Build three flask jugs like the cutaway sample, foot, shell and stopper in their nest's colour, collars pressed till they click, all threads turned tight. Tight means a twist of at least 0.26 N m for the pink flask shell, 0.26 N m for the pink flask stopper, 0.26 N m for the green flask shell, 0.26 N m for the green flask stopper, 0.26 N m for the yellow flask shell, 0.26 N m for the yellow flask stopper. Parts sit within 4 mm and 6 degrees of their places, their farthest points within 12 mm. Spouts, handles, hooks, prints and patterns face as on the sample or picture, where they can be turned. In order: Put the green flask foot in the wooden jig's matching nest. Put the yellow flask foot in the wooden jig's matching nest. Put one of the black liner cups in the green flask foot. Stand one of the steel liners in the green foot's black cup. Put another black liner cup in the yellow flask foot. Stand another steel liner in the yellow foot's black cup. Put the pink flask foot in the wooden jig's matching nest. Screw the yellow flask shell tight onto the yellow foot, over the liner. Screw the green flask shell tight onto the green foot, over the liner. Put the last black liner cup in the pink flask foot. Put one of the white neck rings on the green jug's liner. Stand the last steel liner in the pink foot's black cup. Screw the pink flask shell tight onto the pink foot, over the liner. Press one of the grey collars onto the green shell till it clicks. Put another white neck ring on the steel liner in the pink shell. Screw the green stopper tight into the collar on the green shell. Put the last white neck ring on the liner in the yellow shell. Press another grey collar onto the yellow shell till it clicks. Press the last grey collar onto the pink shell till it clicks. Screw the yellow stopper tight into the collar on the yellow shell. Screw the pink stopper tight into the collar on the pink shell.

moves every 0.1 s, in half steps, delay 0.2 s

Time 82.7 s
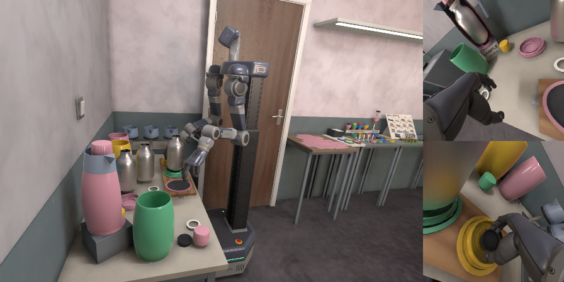C517 R444646617496599513403500474049t515514624i524579625m507579625r490542556l478541551e517590682 L486622497500600500559500581058t515490624i524416625m506416625r490460566l479461559e550590575

R500504504485500494500
R499504507484500495500
R499504507485500497500
R500502504490500499500
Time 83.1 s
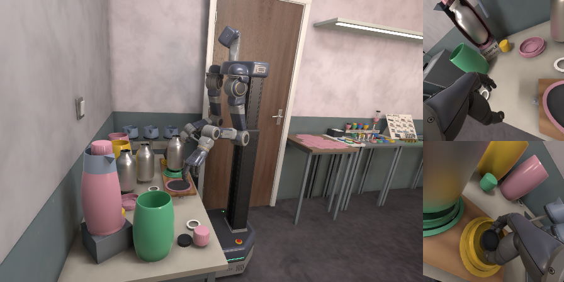C517 R445647616498600508403501474049t515514624i524579625m507579625r490542556l478541551e518590682 L486622497500600500559500581058t515490624i524416625m506416625r490460566l479461559e550590575

R500500504
hold
hold
hold
